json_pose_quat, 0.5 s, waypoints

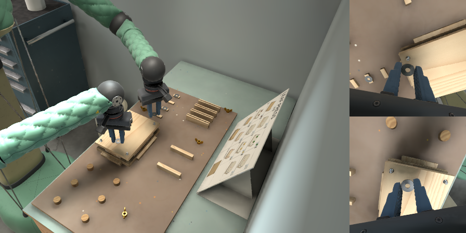R 677 55 122, 1 0 -100, -90 -44 -1, 22. L 714 238 128, 0 0 -100, -56 -83 0, 23. Base. Camera 1178 -439 888, -35 64 -69, 86 51 3
{"right": {"position": [0.677, 0.055, 0.122], "rotation": [0.002, -0.847, 0.531, -0.003], "gripper": 0.022}, "left": {"position": [0.714, 0.238, 0.128], "rotation": [0.001, -0.957, 0.290, -0.001], "gripper": 0.023}, "base": [0.000, 0.000, 0.000]}

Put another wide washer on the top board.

{"right": {"position": [0.589, 0.051, 0.129], "rotation": [0.002, -0.884, 0.468, -0.001], "gripper": 0.017}, "left": {"position": [0.713, 0.239, 0.128], "rotation": [-0.002, -0.956, 0.292, -0.001], "gripper": 0.017}}
